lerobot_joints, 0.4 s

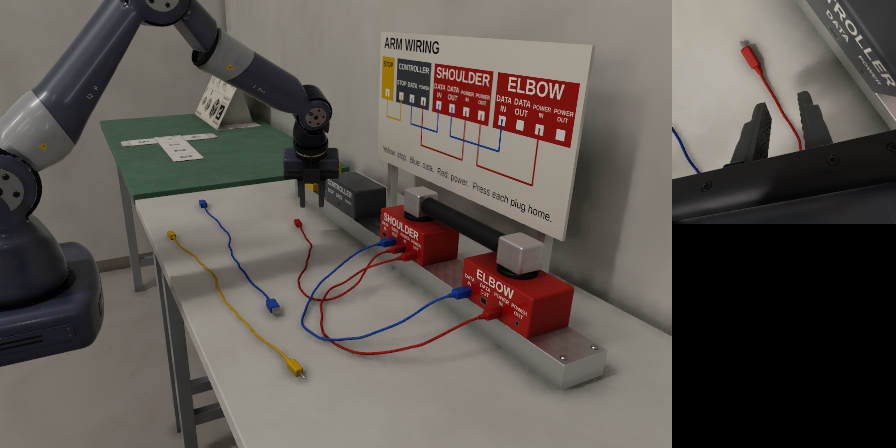R joints -7 50 71 22 51 -73, 618 130 84, 13 31 -94, 92 -39 0, 29. Torso joints 529. Base. Camera 171 -921 467, 40 84 -36, 90 -43 0
{"j1.pos": -6.5, "j2.pos": 49.6, "j3.pos": 71.4, "j4.pos": 22.2, "j5.pos": 51.1, "j6.pos": -73.1, "grip.pos": 26, "t1.pos": 529.2, "forward.pos": 0.0, "left.pos": 0.0, "turn_left.pos": 0.0}

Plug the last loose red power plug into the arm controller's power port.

{"j1.pos": -11.3, "j2.pos": 55.1, "j3.pos": 67.5, "j4.pos": 24.3, "j5.pos": 52.8, "j6.pos": -84.6, "grip.pos": 26, "t1.pos": 529.3, "forward.pos": -0.1, "left.pos": 0.0, "turn_left.pos": 0.0}
